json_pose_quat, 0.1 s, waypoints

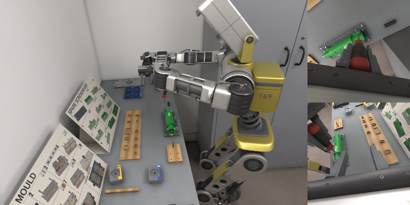R 544 -188 192, -21 86 -47, 97 24 0, 50. L 418 -130 174, 0 0 -100, -39 -92 0, 29. Base. Camera 128 903 758, 28 -81 -52, -96 -29 -7
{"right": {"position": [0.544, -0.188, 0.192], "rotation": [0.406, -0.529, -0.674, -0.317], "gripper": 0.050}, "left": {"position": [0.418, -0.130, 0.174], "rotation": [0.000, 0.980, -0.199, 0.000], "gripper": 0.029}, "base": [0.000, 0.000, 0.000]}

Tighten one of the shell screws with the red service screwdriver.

{"left": {"position": [0.417, -0.130, 0.171], "rotation": [0.000, 0.903, -0.430, 0.001], "gripper": 0.022}}
